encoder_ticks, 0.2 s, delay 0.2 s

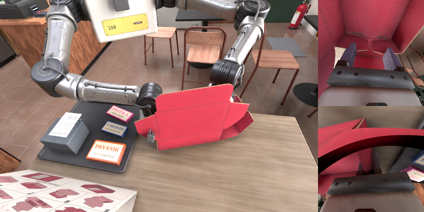R joints 73 11 -92 80 74 -82 77, 535 17 904, 0 0 -100, -10 -99 0, 9. L joints 79 44 -92 92 82 -82 -49, 556 250 953, -2 1 -100, -99 14 2, 71. Torso joints 382. Camera 917 -16 1434, -68 10 -72, 23 97 -8
2880,2172,997,2959,2894,1117,2919,9,2942,2549,1006,3100,2981,1114,1492,71,382

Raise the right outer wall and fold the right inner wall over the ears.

2880,2173,1001,2961,2892,1113,2920,5,2943,2550,1008,3101,2982,1112,1493,72,380
